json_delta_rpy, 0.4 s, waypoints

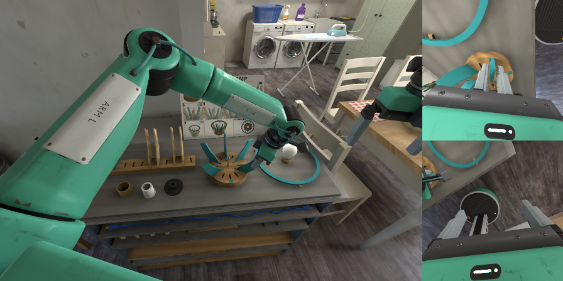R 499 -280 338, 0 0 -100, 0 -100 0, 110. L 575 -38 117, 4 26 -96, -98 18 1, 17. Base. Head 14 42. Camera 137 18 603, 72 18 -67, 24 -97 0

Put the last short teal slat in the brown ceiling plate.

{"right": {"position": {"x": 0.1, "y": 0.5, "z": -0.1}, "rotation": {"roll": -0.1, "pitch": 0.0, "yaw": 0.0}}, "left": {"position": {"x": -0.6, "y": 15.3, "z": 58.1}, "rotation": {"roll": 0.1, "pitch": 0.1, "yaw": -6.8}}, "base": {"forward": -0.4, "left": 0.3, "turn_left": 0.0}, "head": {"pan": -0.7, "tilt": 0.0}}
